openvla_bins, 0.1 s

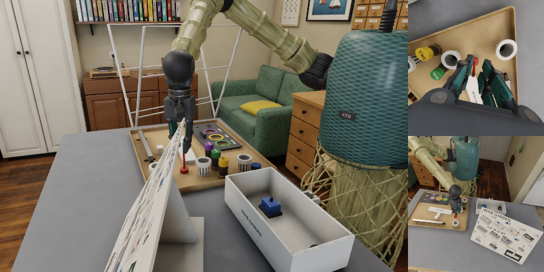R -67 25 830, 0 92 39, -97 -9 21, 21. Base. Camera 1317, 0 -92 -39

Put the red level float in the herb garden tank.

128 129 129 127 129 130 49 128 128 128
